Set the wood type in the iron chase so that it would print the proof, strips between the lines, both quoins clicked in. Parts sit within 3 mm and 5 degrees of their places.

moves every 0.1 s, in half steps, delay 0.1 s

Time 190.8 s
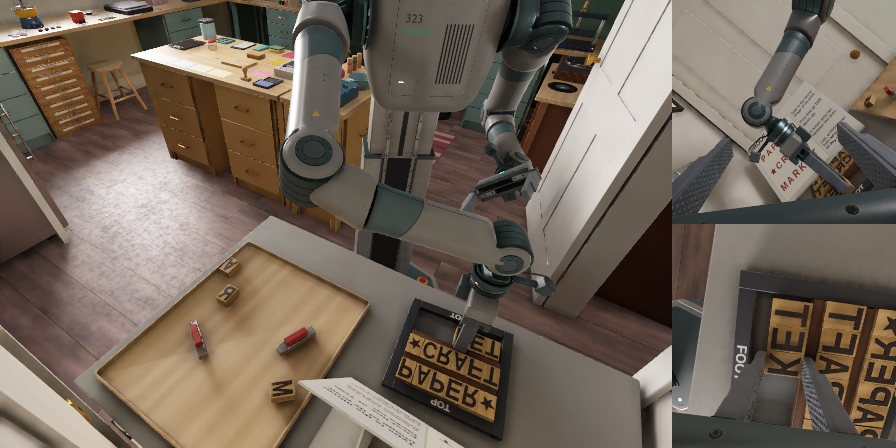C541 R570670355500600500457500410044e491581378 L586620404446485417433567531128e639627544

hold
hold
R500498500
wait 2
R500498500500500500510
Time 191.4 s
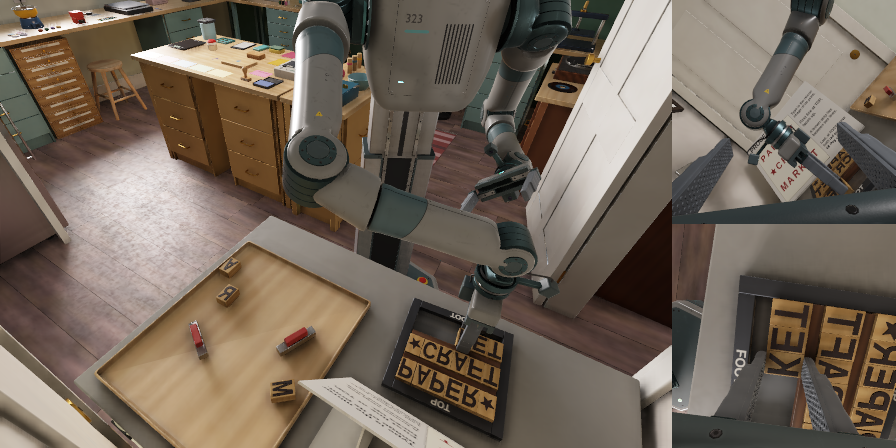C541 R571670355500600500457500410044e492581378 L586620405446485417433568531128e639627544

R499498502500500500505
hold
hold
R497492503
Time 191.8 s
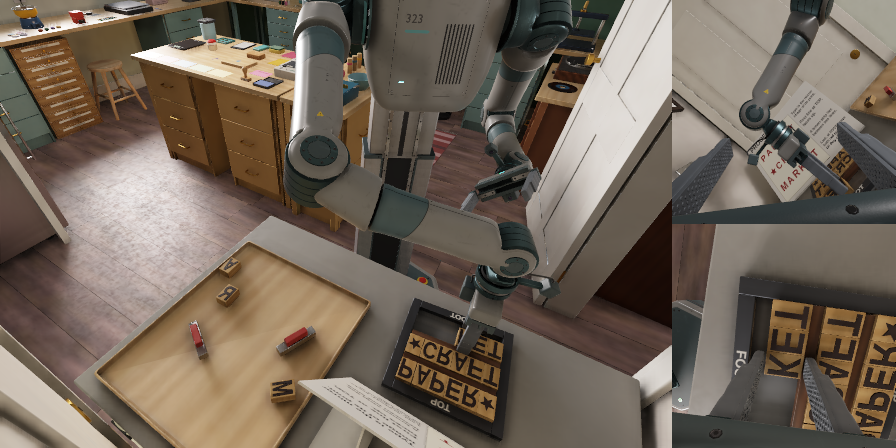C541 R571670354500600500457500410049e493581378 L586620404446485417433567531128e639627544

R497484503
R498474501
R495466503
R478456504
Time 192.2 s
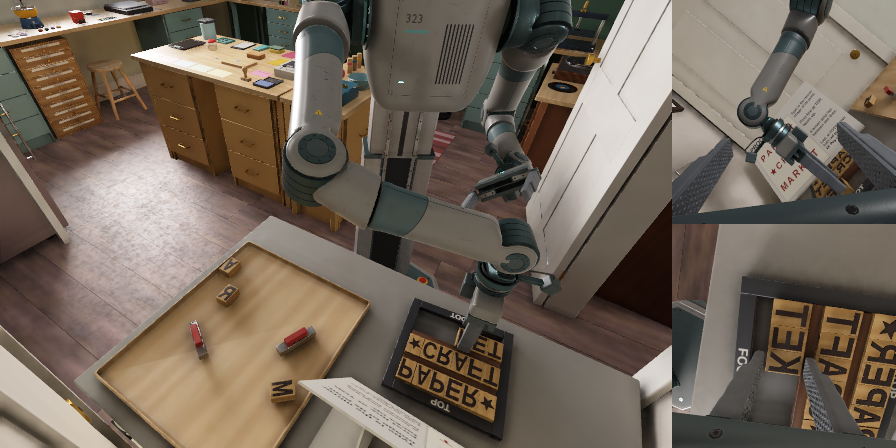C541 R571667355500600500457500410049e492580378 L586620405446485417433568531128e639627544

R454448510
R414448519500502500500
R381454526
R355466532
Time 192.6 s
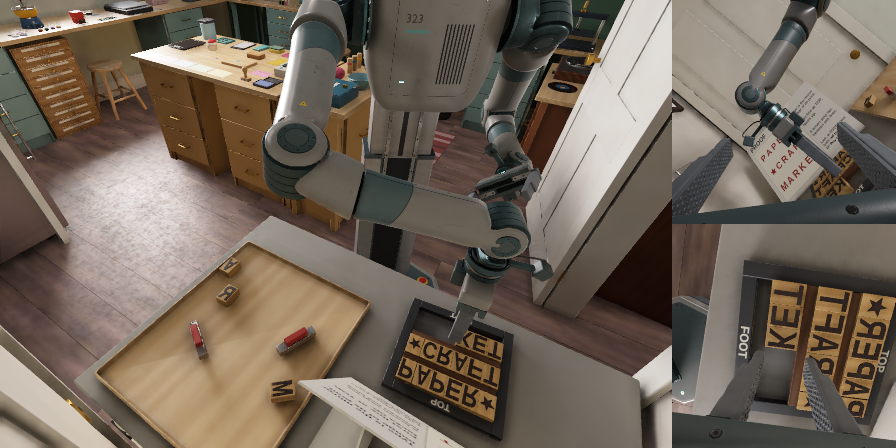C541 R563660356500600500457500410049e485576377 L586620404446485417433567531128e639627544

R339480536
R333490538502502501500
R330496539
R332498540e348476567
